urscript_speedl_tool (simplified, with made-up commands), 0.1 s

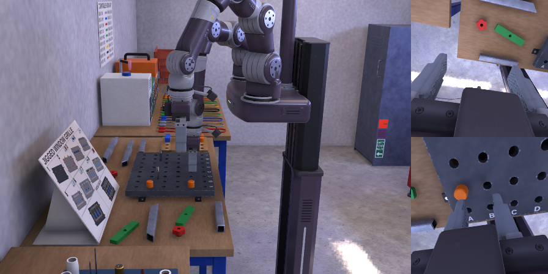R -39 590 1569, -1 100 0, -4 0 100, 40. L -63 391 1235, 0 100 0, -4 0 100, 94. Base. Camera 692, 0 29 96, 100 -2 0

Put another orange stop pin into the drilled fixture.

right: speedl(in_tool([-0.017, 0.215, -0.010, 0.00, 0.00, 0.00]), a=5)
right: rq_move(147)
left: speedl(in_tool([-0.001, 0.004, -0.002, 0.00, 0.00, 0.00]), a=5)
left: rq_move(0)
set_base([0.000, 0.000, 0.00])
